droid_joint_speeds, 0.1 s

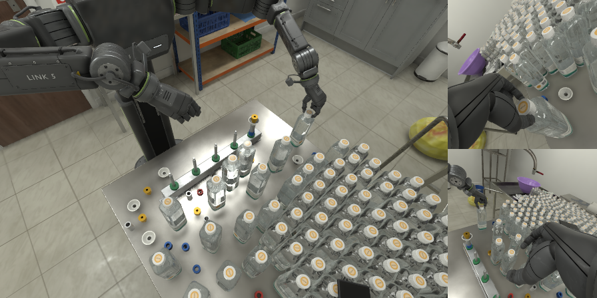R joints 116 49 -108 120 95 -41 52, 463 -47 409, -19 36 -91, 88 47 0, 28, tips 13 11 105, 13 67 105, 5 37 62, -8 34 56, -18 33 50. L joints 76 67 -91 87 63 -43 36, 586 411 206, 0 0 -100, -100 -8 0, 13, tips 13 -21 104, 14 -58 105, 6 -36 57, -8 -34 51, -18 -33 46. Torso joints 854. Base. Camera 831 -242 823, -43 38 -82, 64 77 3

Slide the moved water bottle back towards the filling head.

[0.00, 0.00, 0.00, -0.01, 0.00, 0.00, 0.00, 0.65, 0.000, 0.000, 0.000, 0.000, 0.000, 0.000, 0.000, 0.000, 0.000, 0.000, 0.000, 0.000, 0.000, 0.000, 0.000, -0.01, -0.04, 0.03, 0.27, -0.26, -0.17, 0.36, 0.99, 0.000, 0.000, 0.000, 0.000, 0.000, 0.000, 0.000, 0.000, 0.000, 0.000, 0.000, 0.000, 0.000, 0.000, 0.000, 0.000, 0.000, 0.000, 0.00]
